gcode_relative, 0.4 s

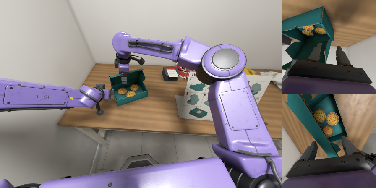R 572 43 213, 20 12 -97, -98 2 -20, 80. L 510 149 157, 73 -9 -68, 19 98 7, 49. Base. Camera 123 -8 584, 62 -7 -78, -11 -99 0

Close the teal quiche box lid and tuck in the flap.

T1 G91 G1 X0.1 Y0.4 Z0.0 A-0.1 B0.3 C0.0 S80.0
T2 G91 G1 X7.2 Y18.0 Z4.8 A5.1 B10.1 C-9.5 S53.2
